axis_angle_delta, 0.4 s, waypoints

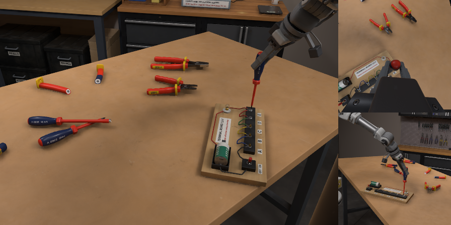R 583 141 193, 40 38 -84, 73 -68 4, 27. Camera -281 270 556, 83 13 -54, 17 -99 2

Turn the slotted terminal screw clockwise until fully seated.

position: 0.0 0.0 -0.2; rotation: 0.01 0.01 -1.00 33.8; gripper: 0.0
